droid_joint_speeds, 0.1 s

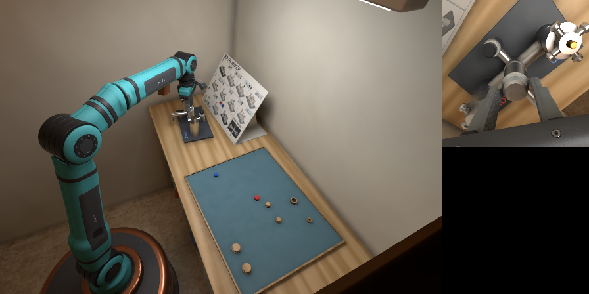R joints -20 12 85 0 83 -106, 737 239 126, 0 0 -100, -82 -58 0, 43. Camera 214 -563 825, 46 51 -73, 74 -67 0

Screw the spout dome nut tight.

[0.00, -0.01, 0.01, 0.01, 0.01, -0.05, 0.83]
